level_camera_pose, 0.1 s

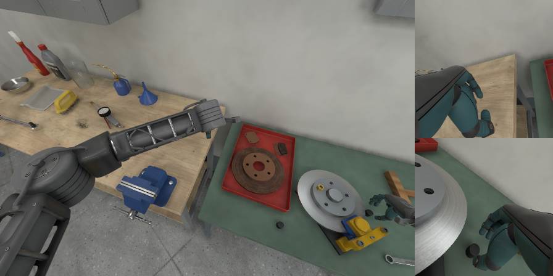R 692 728 186, 0 100 -1, 35 1 94, 41, tips 15 19 124, 24 75 125, 6 75 125, -10 40 66. L -4 511 430, 0 100 3, 23 3 -97, 14, tips 17 -26 107, 17 -68 108, 6 -43 74, -10 -41 66. Base. Camera 780, 0 79 61, 100 0 0
R673682296500600499535501594041t500500500i500500500m500500500r500500500 L499628358500600503523503403014t500500500i500500500m500500500r500500500 B500500500

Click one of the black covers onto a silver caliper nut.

R672688296500600499534501594041r500501499 L499628358500600503523503403015
